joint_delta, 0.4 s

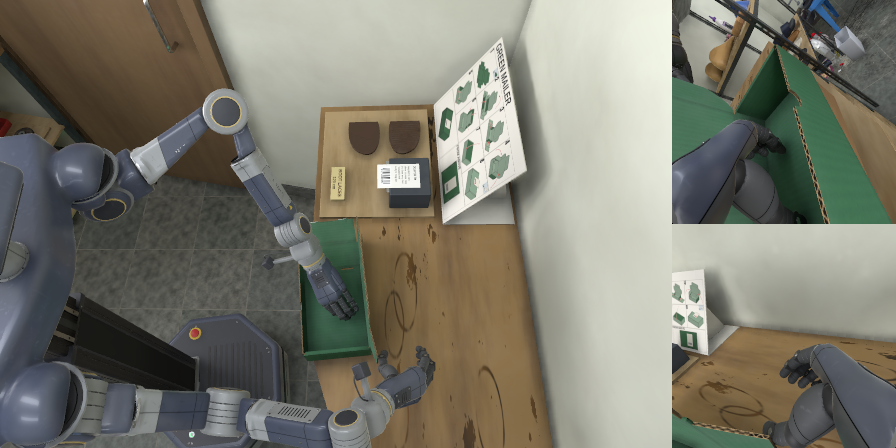R joints 3 43 14 71 35 -78 8, 647 -142 1012, 4 71 -70, 100 -6 0, 58, tips 15 11 125, 21 83 125, 4 83 125, -12 84 121, -28 86 109. L joints 23 95 -136 87 59 0 11, 521 42 876, 36 1 -93, -16 99 -5, 81, tips 10 5 123, 16 -85 126, 4 -96 125, -12 -97 122, -28 -97 106. Torso joints 624. Base. Camera 564 -340 2022, -2 46 -89, 99 -11 -8

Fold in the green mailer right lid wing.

R486410508648474482571501t500500500i500500500m500500500r500500500l500500500 L481486477475504512503502t505496501i505490500m500500500r500500500l500500500 T499 B500500500
